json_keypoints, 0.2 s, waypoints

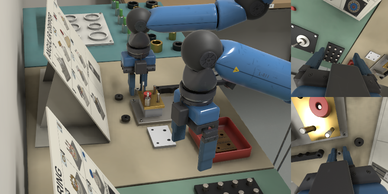R 541 -271 16, 0 0 -100, 100 0 0, 24. L 534 217 163, 0 0 -100, 24 -97 0, 94. Base. Camera 819 961 770, -20 -83 -52, -98 22 4
{"right": {"points": [541.1, -271.4, 136.3, 519.1, -271.5, 16.3, 562.8, -271.3, 16.3]}, "left": {"points": [534.1, 217.0, 282.6, 547.6, 161.3, 162.7, 520.2, 272.0, 162.4]}, "base": [0.0, 0.0, 0.000]}

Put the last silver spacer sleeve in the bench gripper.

{"right": {"points": [540.4, -271.5, 136.3, 530.5, -271.5, 16.3, 550.5, -271.5, 16.3]}, "left": {"points": [534.2, 217.1, 282.5, 547.7, 161.4, 162.6, 520.2, 272.1, 162.3]}, "base": [-0.1, 0.1, 0.000]}
